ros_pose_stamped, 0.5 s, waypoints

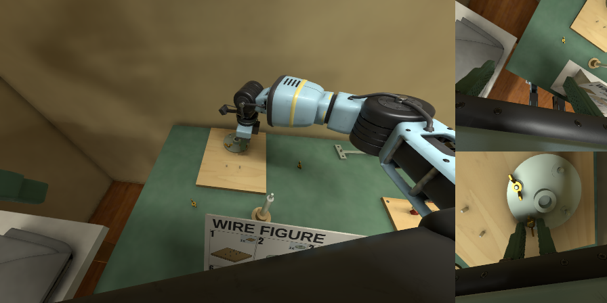R 607 -147 38, 0 0 -100, 92 -40 0, 19. L 303 222 381, 25 1 -97, 0 -100 -1, 110. Base. Head -10 52. Camera 201 -13 532, 61 -11 -79, -17 -98 0
right_pose: {position: {x: 0.6069, y: -0.1470, z: 0.0378}, orientation: {x: 0.835, y: 0.550, z: 0.000, w: 0.000}}
right_gripper: {position: 0.0190}
left_pose: {position: {x: 0.3027, y: 0.2220, z: 0.3807}, orientation: {x: -0.992, y: 0.000, z: -0.126, w: 0.003}}
left_gripper: {position: 0.1100}
base: {forward: 0.0000, left: 0.0000, turn_left: 0.000}
head: {pan: -0.174, tilt: 0.907}

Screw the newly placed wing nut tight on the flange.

right_pose: {position: {x: 0.6073, y: -0.1467, z: 0.0517}, orientation: {x: 0.494, y: 0.870, z: 0.002, w: -0.002}}
right_gripper: {position: 0.0250}
